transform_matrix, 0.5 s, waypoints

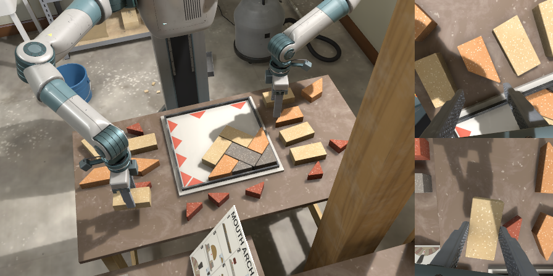R 726 -301 922, 1 -1 -100, -99 14 -1, 55. L 488 250 902, 1 -1 -100, 97 -26 1, 72. Base. Camera 1407 -165 1980, -61 10 -78, 24 97 -6
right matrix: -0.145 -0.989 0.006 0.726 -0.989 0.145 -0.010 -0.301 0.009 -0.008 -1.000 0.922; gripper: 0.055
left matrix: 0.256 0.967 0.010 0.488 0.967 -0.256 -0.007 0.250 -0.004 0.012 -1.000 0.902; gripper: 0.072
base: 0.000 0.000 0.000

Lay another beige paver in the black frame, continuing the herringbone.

right matrix: -0.626 -0.780 0.000 0.649 -0.780 0.626 -0.005 -0.122 0.004 -0.003 -1.000 0.919; gripper: 0.045
left matrix: -0.329 0.944 0.005 0.412 0.944 0.329 -0.004 0.434 -0.005 0.003 -1.000 0.895
